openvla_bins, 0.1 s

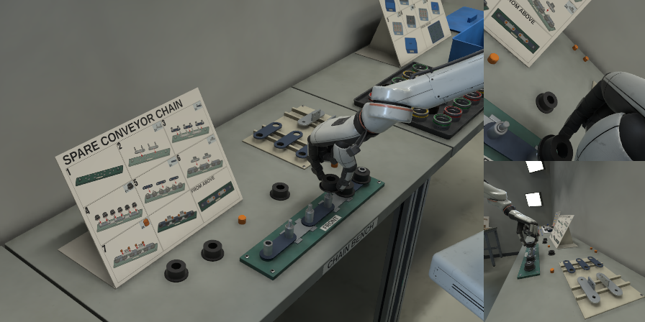R 210 41 1554, 8 76 64, -74 -38 55, 20, tips 22 37 176, 21 94 178, 9 63 89, -15 61 79, -31 59 72. Base. Camera 968, 3 -84 -54

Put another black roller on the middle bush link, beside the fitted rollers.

128 131 130 131 127 130 9 128 128 128 128 128 128 128 128 128 128 128 128 128 128 128 128 128 128
